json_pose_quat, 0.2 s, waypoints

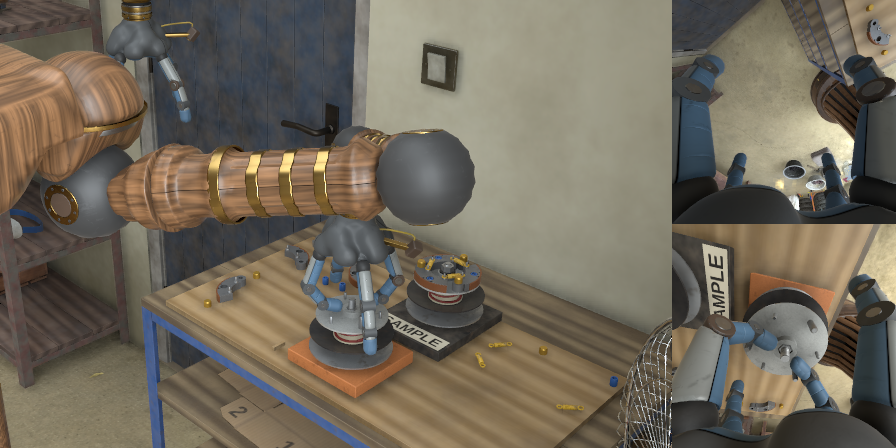R 467 -427 118, 0 0 -100, -69 73 0, 33, tips 0 -26 161, 115 0 177, 0 26 162, -117 0 177. L 665 186 312, 0 0 -100, 0 -100 0, 195, tips 0 110 179, 110 0 179, 0 -110 179, -110 0 179. Camera -689 -1043 900, 79 44 -43, 50 -87 2
{"right": {"position": [0.467, -0.427, 0.118], "rotation": [0.001, 0.370, -0.929, 0.001], "gripper": 0.033, "thumb": [0.000, -0.026, 0.161], "index": [0.115, 0.000, 0.177], "middle": [0.000, 0.026, 0.162], "ring": [-0.117, 0.000, 0.177]}, "left": {"position": [0.665, 0.186, 0.312], "rotation": [0.001, -1.000, 0.000, 0.001], "gripper": 0.195, "thumb": [0.000, 0.110, 0.179], "index": [0.110, 0.000, 0.179], "middle": [0.000, -0.110, 0.179], "ring": [-0.110, 0.000, 0.179]}}

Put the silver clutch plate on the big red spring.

{"right": {"position": [0.483, -0.419, 0.143], "rotation": [0.000, 0.335, -0.942, 0.001], "gripper": 0.032, "index": [0.124, 0.000, 0.172], "ring": [-0.126, 0.000, 0.172]}, "left": {"position": [0.665, 0.187, 0.312]}}
